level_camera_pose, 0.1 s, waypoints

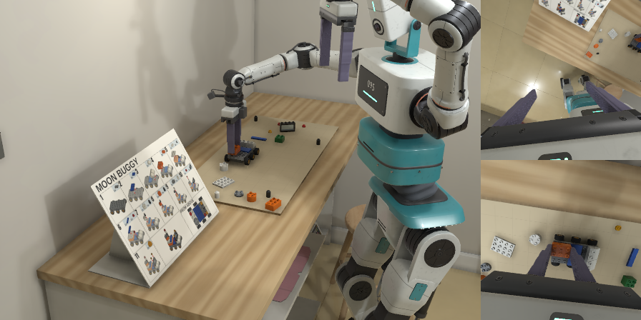R -22 855 1959, 0 100 0, 37 0 93, 46. L 229 393 1387, 0 100 0, -19 0 98, 128. Base. Camera 923, 0 42 91, 100 0 0
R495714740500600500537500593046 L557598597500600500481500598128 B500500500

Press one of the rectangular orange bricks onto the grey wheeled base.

R495714740500600500536500593036
